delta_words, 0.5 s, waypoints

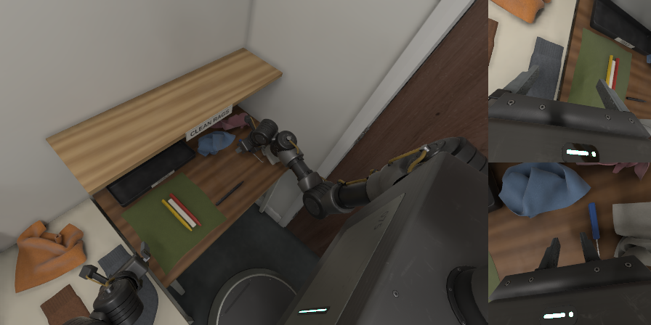R 96 800 626, -29 90 32, 74 0 68, 39. L -239 749 138, -28 79 55, 66 -26 71, 110. Camera 868, 11 82 56, 99 -13 0

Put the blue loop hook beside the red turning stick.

R right 39 down 21 away 52 tipaway 2 cw 1 tipleft 1 L right 0
